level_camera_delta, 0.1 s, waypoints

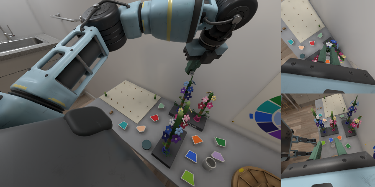R 306 193 100, -54 73 41, 61 0 79, 42. L 200 214 383, -4 93 36, 99 0 10, 13. Base. Head 44 42. Camera 522, 0 67 74, 100 0 0

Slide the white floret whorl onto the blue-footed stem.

R499500500499500501500 L525510515500501499487 B500500500 E499500
